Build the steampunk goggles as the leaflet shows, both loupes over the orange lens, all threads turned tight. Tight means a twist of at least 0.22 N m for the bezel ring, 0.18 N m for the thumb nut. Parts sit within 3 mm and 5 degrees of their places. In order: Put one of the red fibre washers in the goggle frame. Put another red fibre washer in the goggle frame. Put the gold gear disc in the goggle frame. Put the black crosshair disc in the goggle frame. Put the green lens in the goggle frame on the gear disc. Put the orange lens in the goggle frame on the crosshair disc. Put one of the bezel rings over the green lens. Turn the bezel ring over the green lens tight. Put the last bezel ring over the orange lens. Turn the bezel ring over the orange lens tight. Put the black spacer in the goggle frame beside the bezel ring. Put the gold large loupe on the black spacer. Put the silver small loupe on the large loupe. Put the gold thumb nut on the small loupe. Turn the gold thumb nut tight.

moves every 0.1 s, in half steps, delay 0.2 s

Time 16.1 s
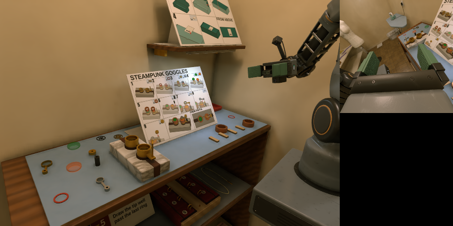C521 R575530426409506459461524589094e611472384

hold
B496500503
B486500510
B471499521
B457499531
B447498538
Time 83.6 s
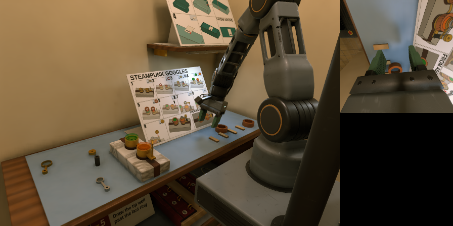C521 R536591451473596493423483562056e564477403

R397470408486462526500
R400472405488464521500
R404474401488462512500
R406476400487456506500
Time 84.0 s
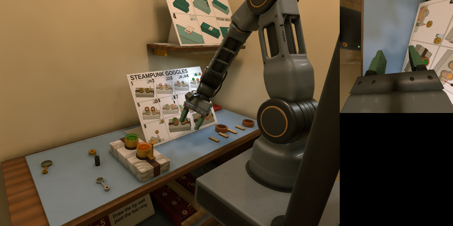C521 R515585433459588475414472542056e560476397

R409478405484450499500
R414478412479444492500
R426480424476444482500
R440484435480444476500
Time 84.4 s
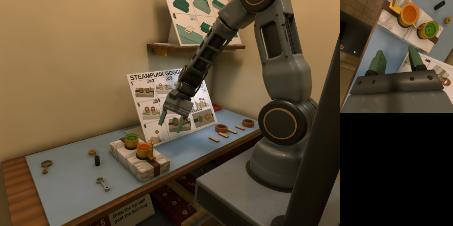C521 R494579412473583451404475511056e550478395

R456490447485448472500
R467494460489456472500
R478502475494468476500
R486510484498476481500
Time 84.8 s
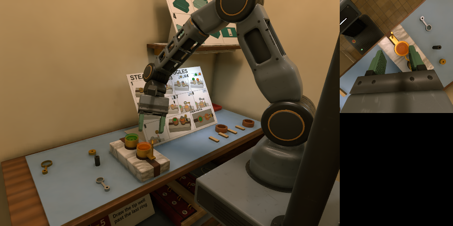C521 R484576401509578438403493477056e535485396

R494516492
R497520497
R500516500500500500500
R501510502
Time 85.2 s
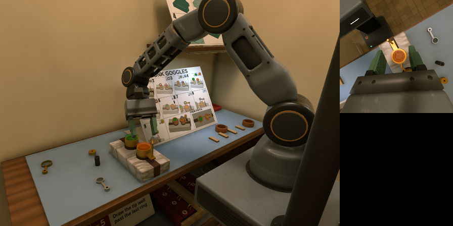C521 R482579399522576439406501466056e529490397

R500504500
hold
hold
hold
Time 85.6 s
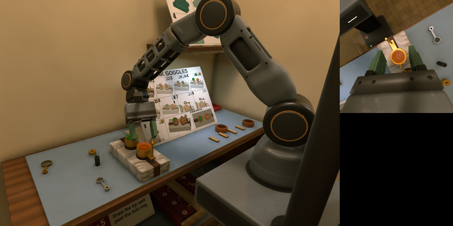C521 R482581399523576439406501466056e528490397

hold
R502510495
R502522490
R503526492
R501520497
hold
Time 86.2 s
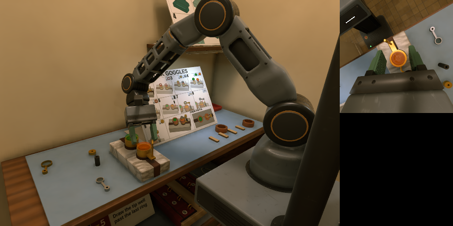C521 R482584397523576439406501466056e527491397

hold
hold
R500500500500500500484
hold
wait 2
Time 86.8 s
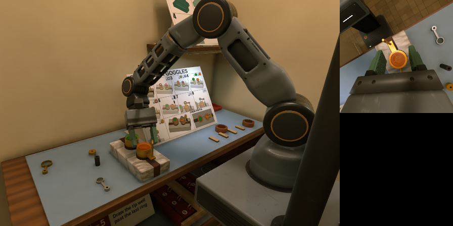C521 R482585397523576439406501466056e527492397

hold
hold
hold
hold
